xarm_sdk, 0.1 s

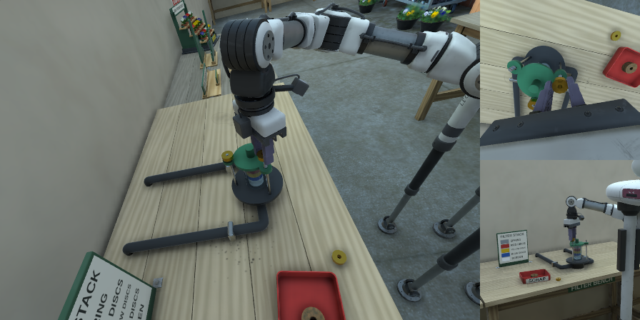R 729 191 204, 0 0 -100, -61 79 0, 28. Base. Camera 673 526 534, 23 -68 -70, -97 -14 -19
arm.set_servo_cartesian([729.4, 191.1, 204.2, -179.8, 0.1, -142.6])
arm.set_gripper_position(217)
base.move(0.0, 0.0, 0.0)

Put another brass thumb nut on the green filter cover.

arm.set_servo_cartesian([729.2, 191.2, 200.4, -179.7, 0.5, -141.4])
arm.set_gripper_position(6)
base.move(-0.2, 0.0, 0.0)
